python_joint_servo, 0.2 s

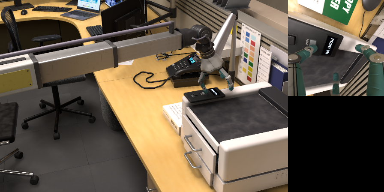R joints 80 250 247 -7 -70 20, 206 -1010 287, -5 -36 -93, -14 -92 36, 110, tips 0 -62 146, 55 32 147, -55 31 146. Torso joints 776. Camera -1096 -325 1019, 85 -23 -47, -28 -96 -4
arm.servo_j([1.391, 0.250, 0.247, -0.119, -1.219, 0.350])
arm.gripper.move(0.110)
arm.move_thumb(0.000, -0.062, 0.146)
arm.move_index(0.055, 0.032, 0.147)
arm.move_middle(-0.055, 0.031, 0.146)
torso.move(0.776)

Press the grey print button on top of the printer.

arm.servo_j([1.389, 0.248, 0.246, -0.125, -1.205, 0.353])
arm.gripper.move(0.113)
arm.move_thumb(0.000, -0.067, 0.146)
arm.move_index(0.055, 0.033, 0.147)
arm.move_middle(-0.056, 0.032, 0.147)
torso.move(0.781)
